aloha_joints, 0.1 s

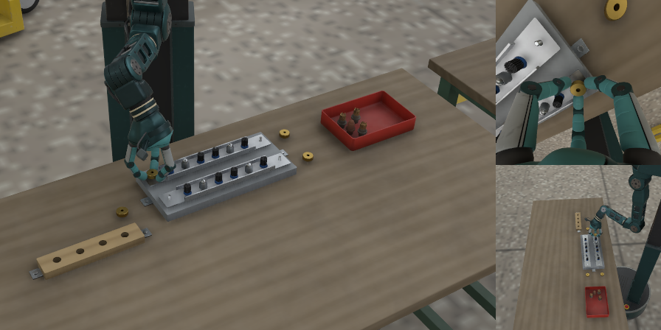R joints 12 -14 116 35 -82 119, 334 8 44, 0 0 -100, -65 -76 0, 25, tips 0 -22 152, 17 10 152, -18 10 152. Torso joints 813. Base. Camera 1784 60 1229, -77 9 -63, 8 100 4
[0.212, -0.250, 2.018, 0.606, -1.423, 2.078, 0.17, 0.000, -0.022, 0.152, 0.017, 0.010, 0.152, -0.018, 0.010, 0.152, 0.813, 0.000, 0.000, 0.000]

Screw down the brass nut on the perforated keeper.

[0.250, -0.144, 1.924, 0.714, -1.767, 1.671, 0.18, 0.000, -0.022, 0.151, 0.018, 0.011, 0.152, -0.018, 0.010, 0.151, 0.813, 0.000, 0.000, 0.000]
